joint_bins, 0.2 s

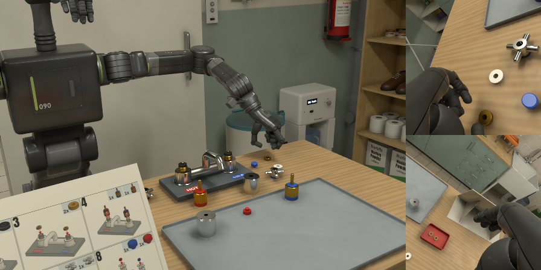R joints 139 4 -75 64 -90 107 -118, 435 39 1341, 0 0 -100, 100 0 0, 96, tips 15 -12 123, 21 106 124, 4 106 125, -13 107 122, -28 104 102. L joints 110 93 -115 101 59 -55 52, 428 577 886, 0 0 -100, -84 -54 0, 18, tips 17 -24 107, 17 -70 107, 6 -44 74, -10 -40 66, -22 -39 59. Torso joints 259. Camera 1453 -177 1402, -84 43 -34, 46 88 -4

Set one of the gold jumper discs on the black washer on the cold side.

128 128 128 128 128 128 128 255 128 128 128 128 128 128 128 128 128 128 128 128 128 128 128 123 125 125 123 128 135 129 48 128 128 128 128 128 128 128 128 128 128 128 128 128 128 128 128
